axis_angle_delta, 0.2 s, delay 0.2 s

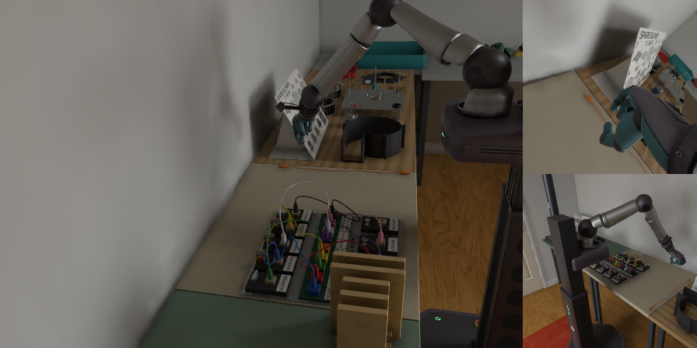R 619 -287 145, 5 3 -100, 40 -91 -1, 13, tips 17 27 106, 17 67 107, 6 44 75, -10 40 66, -22 39 60. Base. Camera 279 1360 885, 25 -85 -46, -97 -25 -6

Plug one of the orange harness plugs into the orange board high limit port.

position: 3.8 -6.8 -6.9; rotation: 0.06 -0.36 -0.93 21.3; gripper: 1.3; thumb: 0.0 -0.1 0.0; index: -0.1 0.0 0.0; middle: 0.0 0.0 0.0; ring: 0.0 0.0 0.0; little: 0.0 0.0 0.0
base: 0.0 0.0 0.0
